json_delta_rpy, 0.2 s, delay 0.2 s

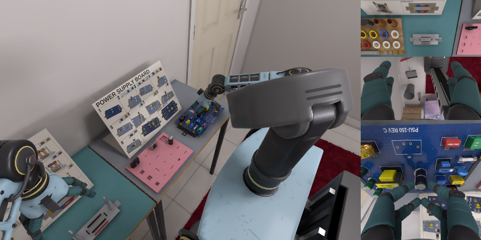R 462 -429 73, 42 1 -91, 0 100 1, 21, tips 18 -18 131, 19 19 131, -19 7 127, -19 -7 127. L 383 281 319, 0 0 -100, 0 -100 0, 112, tips 19 66 131, 19 -66 131, -19 -66 131, -19 66 131. Base. Camera 70 247 814, 41 -55 -73, -79 -61 2

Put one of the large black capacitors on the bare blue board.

{"right": {"grip": 0.25, "index": {"index_x": 0.0, "index_y": -0.9, "index_z": 0.0}, "middle": {"middle_x": 0.0, "middle_y": 3.0, "middle_z": 1.0}, "ring": {"ring_x": 0.0, "ring_y": -3.0, "ring_z": 1.0}}}
